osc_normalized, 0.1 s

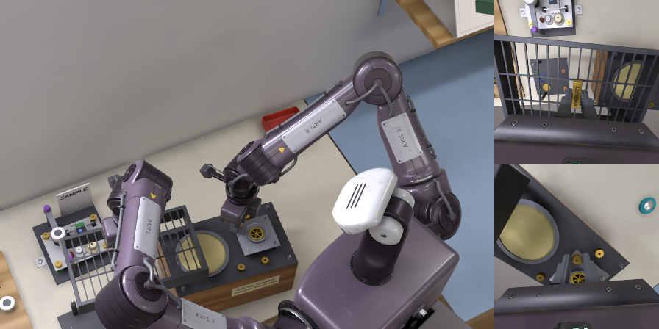R 413 -27 179, 0 0 -100, 36 -93 0, 21. L 486 216 245, 0 0 -100, -41 -91 0, 14. Base. Camera -234 713 1802, 38 -44 -82, -69 -72 7

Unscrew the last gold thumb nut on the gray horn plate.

[-0.003, -0.003, 0.000, 0.000, 0.000, 0.000, 0.45, 0.000, 0.000, 0.000, 0.000, 0.000, 0.000, 1.00, 0.000, 0.000, 0.000]
